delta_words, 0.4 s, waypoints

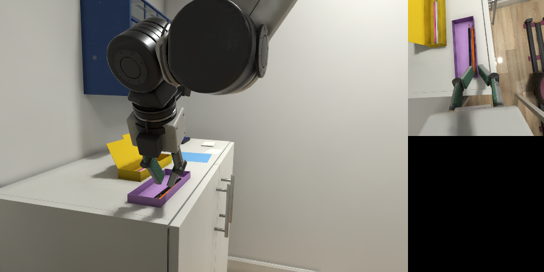R -68 165 479, 3 84 54, 98 9 -19, 12. Camera 219, 1 17 99, 100 -4 0

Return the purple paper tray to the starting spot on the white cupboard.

R left 2 down 33 near 1 cw 1
